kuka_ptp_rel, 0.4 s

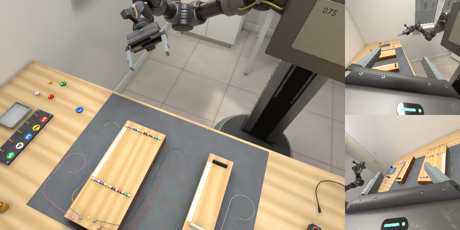R joints -13 49 52 114 -64 27 -95, 439 -469 1056, 75 66 -7, 58 -70 -41, 110. L joints 48 45 -18 114 -59 36 -126, 464 151 1141, -6 -100 -7, -94 8 -32, 110. Torso joints 693. Camera 880 -149 1536, -51 -26 -82, -51 86 4

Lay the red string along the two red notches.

R: PTP_REL {A1 3.72, A2 2.12, A3 -8.50, A4 9.26, A5 1.58, A6 -16.54, A7 8.77}
R: GRIP(89.0)
L: PTP_REL {A1 0.01, A2 0.00, A3 -0.05, A4 -0.12, A5 -0.02, A6 0.05, A7 -0.10}
